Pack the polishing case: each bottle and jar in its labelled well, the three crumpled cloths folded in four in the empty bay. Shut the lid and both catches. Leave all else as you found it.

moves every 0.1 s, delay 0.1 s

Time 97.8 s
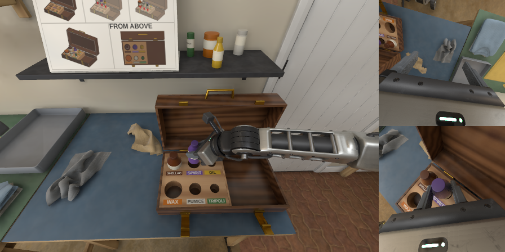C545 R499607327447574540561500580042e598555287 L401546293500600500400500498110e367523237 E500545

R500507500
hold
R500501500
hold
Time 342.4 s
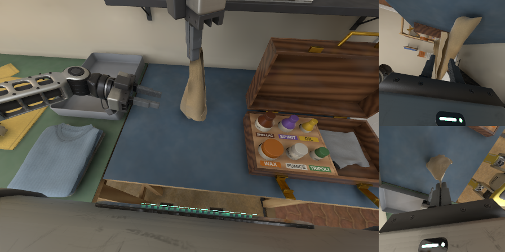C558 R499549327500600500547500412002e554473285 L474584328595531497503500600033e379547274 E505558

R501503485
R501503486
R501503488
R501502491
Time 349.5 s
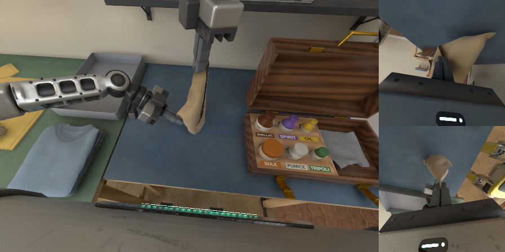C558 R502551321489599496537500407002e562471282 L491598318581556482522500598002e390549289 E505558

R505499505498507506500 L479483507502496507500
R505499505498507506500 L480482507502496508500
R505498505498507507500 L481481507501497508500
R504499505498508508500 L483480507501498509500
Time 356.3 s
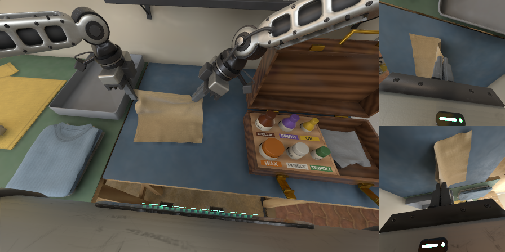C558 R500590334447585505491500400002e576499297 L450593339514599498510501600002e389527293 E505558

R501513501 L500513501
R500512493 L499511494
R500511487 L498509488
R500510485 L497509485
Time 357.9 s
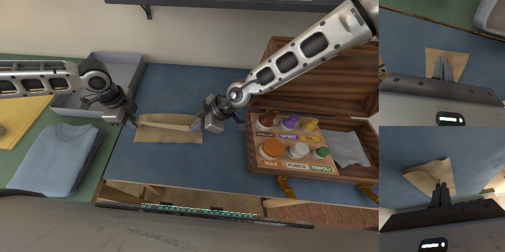C558 R499609316447585505491500400002e568503301 L449611320514599498510501600002e383534285 E505558

hold
R501501500
hold
Re504503500
hold
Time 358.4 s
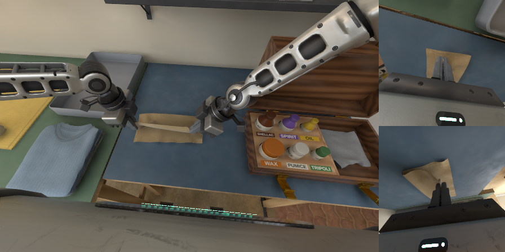C558 R499609315447585505491500400002e567503301 L448612320514599498509501600002e383534285 E505558

hold
Re504502500
hold
Re507505500
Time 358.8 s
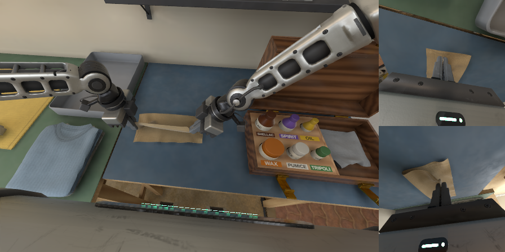C558 R499609315447585505491500400002e569504301 L449612320514599498509501600002e383534285 E505558

hold
Re512509499
Re518513498
Re518518498
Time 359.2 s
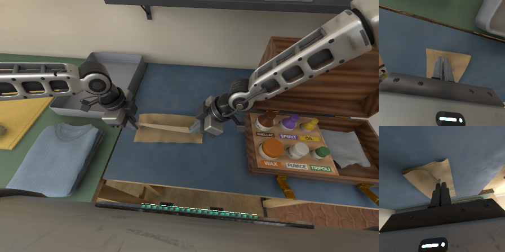C558 R499609315447585505491500400002e573507301 L449612320514599498509501600002e383534285 E505558

Re519518497
Re519519496
Re522526494
Re522529493
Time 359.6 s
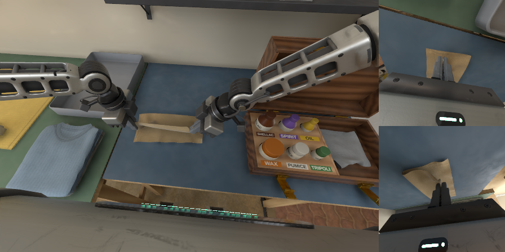C558 R499609315447585505491500400002e581515300 L448612320514599498509501600002e383534285 E505558

Re520530492
Re517529491
Re513530491 L499500500
Re512528490
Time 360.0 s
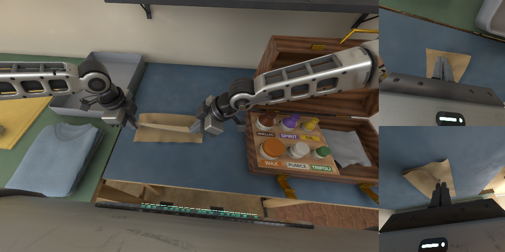C558 R499609315447585505491500400002e589527297 L448611320514599498509501600002e383534285 E505558

Re511529489
Re508528489
Re506528489
Re505528488
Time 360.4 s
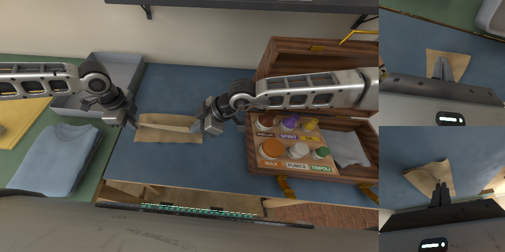C558 R499609315447585505491500400002e593540292 L448612320514599498509501600002e383534285 E505558

Re503527488
Re500527488
Re499527487
Re497527487
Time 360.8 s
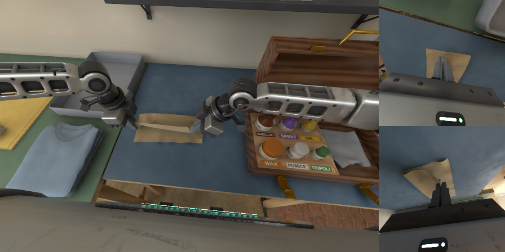C558 R499609315447585505491500400002e595552287 L448612320514599498509501600002e383534285 E505558

Re496527486
Re494526486
Re492525486
R501501500e493520489 L500501500
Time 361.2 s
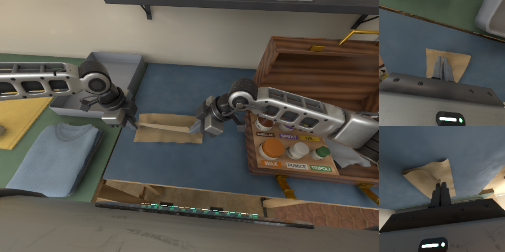C558 R499609315447585505491500400002e593564281 L448612320514599498509501600002e383534285 E505558

R501504499e497510494 L499502499
R500506497e499504497 L499504498
R500509495 L499507496
R500511495 L500508496501500500500
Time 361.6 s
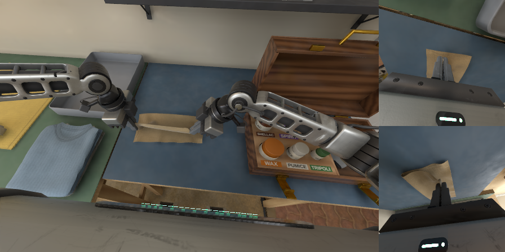C558 R499611315447585505491500400002e591570278 L448613319514599498509501600002e383534285 E505558

R501512496 L500509496
R501511496 L499509497
R501508498 L499507498
R501505499 L499504499
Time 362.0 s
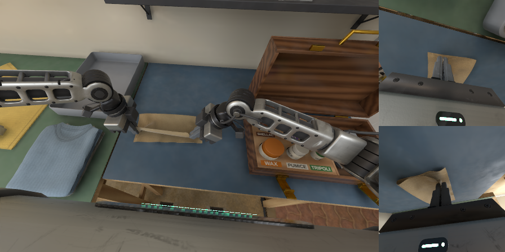C558 R499615313447585505491500400002e591572275 L448616318514599499510500600002e383536285 E505558

hold
hold
hold
R501503497499500499510 L499501498500499500510
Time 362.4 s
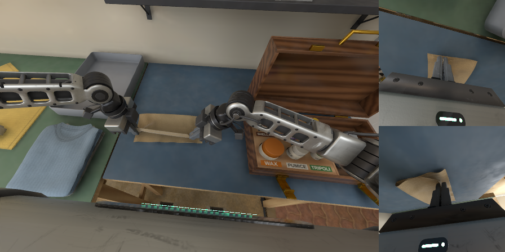C558 R499616313447584505491500400002e591572275 L448617318514599499510499600002e383536285 E505558

R501504494499500499523 L499501495499499500523
R499502492 L500501492
R499500491500500500516 L500501491500500500516
R499500490 L500501490
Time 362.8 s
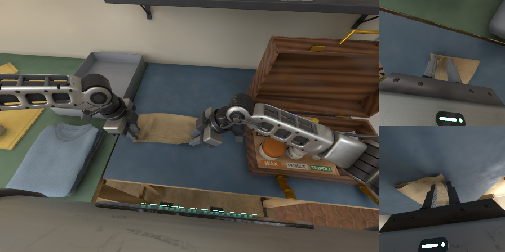C558 R499617310448585505491500400039e592573274 L448617315514599499509500600039e382536284 E505558

R499500490500500499505 L500500490500500499505
R499500490 L500500490
R499500490 L499499488
R499499491 L499498487
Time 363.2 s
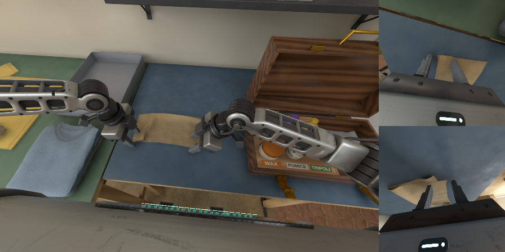C558 R499617306448585505491500400046e592573273 L448618311514599499509500600046e381536281 E505558

R500497492 L498496487
R503489492 L497489489
R506482492 L495481491
R507482494 L496479493
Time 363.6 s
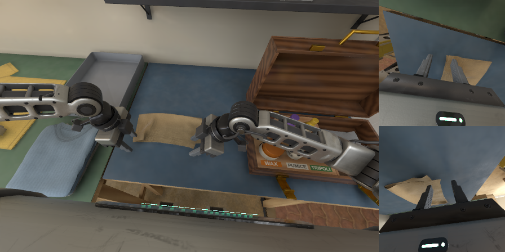C558 R499614302448585505491500400046e594573272 L447614305514599499509500600046e378535278 E505558

R505486496 L496484495
R503492498 L498491498
hold
hold
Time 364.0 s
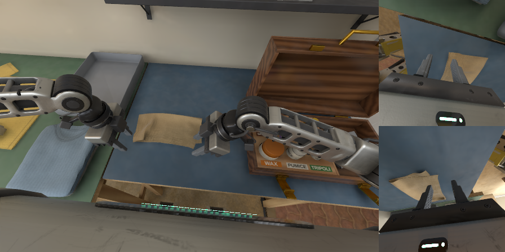C558 R501609300448585505491500400046e596571271 L445608304514599499509500600046e376533274 E505558

hold
R498502501499500497493 L500502503500500501493
R497503501499500493479 L501504507500500502479
R497505502499500487500 L502506511500500503500
R497507503499500483486 L502507513500500503486
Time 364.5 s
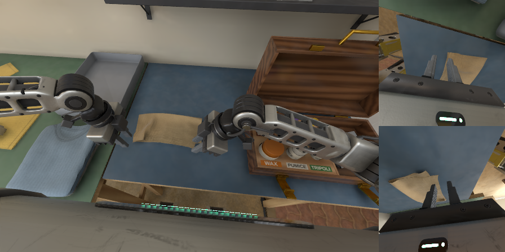C558 R501609301453588504491499400025e594571274 L446609305513599499509500600025e377533276 E505558

R496507504499500482500e466508518 L502508514500501504500
R496507504498500483489e462515510 L502508514500501504489e511501516
R496507502498500484500e463513507 L502509513501500503500e510500514
R497507502499500485500e468508506 L502509512501500503500
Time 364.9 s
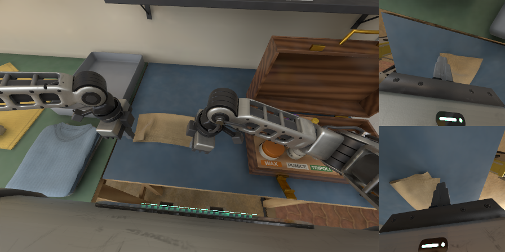C558 R499612302476597502491500400000e580574281 L447612311507600498510501600000e381534282 E505558

R498509501499500488500e476505504 L501510508
R499511500499500492500e484503503 L501511503500500502500
R499510500500500495500 L501510501
R499507500500500496500 L500507500
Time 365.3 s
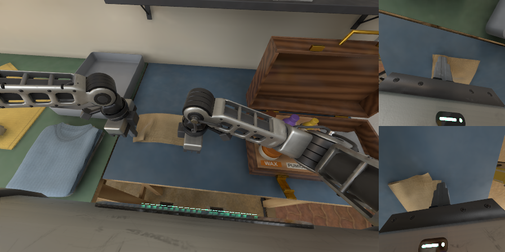C558 R498616303494600500491500400000e569577283 L447617314504600499509501600000e384536286 E505558

R499504500
L500501500
hold
hold
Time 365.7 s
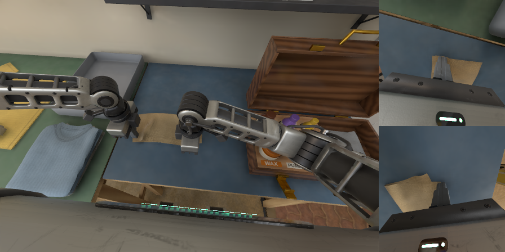C558 R498618303498600500491500400000e567577284 L447618314503600499509501600000e385537287 E505558

hold
R500502500 L500502500
R500504500 L500503500
R500504500
R500503500 L500502500
